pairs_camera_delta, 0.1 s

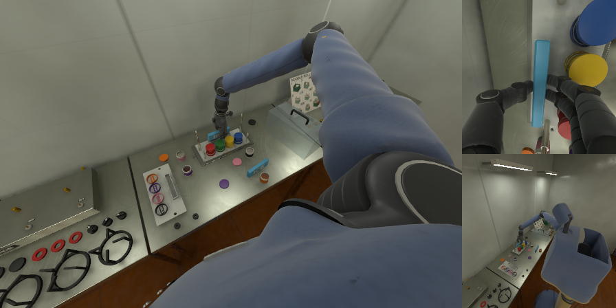R -79 -150 1109, -11 48 87, 47 80 -38, 16, tips 0 -19 176, 15 19 178, -15 19 178. Base. Head -30 52. Camera 887, 0 -61 -79

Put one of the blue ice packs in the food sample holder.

position x=+1 y=+3 z=+3 rotation rx=+0.0 ry=+0.0 rz=+0.0 grip=-15 thumb thumb_x=+0 thumb_y=+19 thumb_z=-8 index index_x=+0 index_y=-15 index_z=-6 middle middle_x=+0 middle_y=-16 middle_z=-6 | base forward=+0 left=+0 turn_left=+0.0 | head pan=+0.1 tilt=+0.0
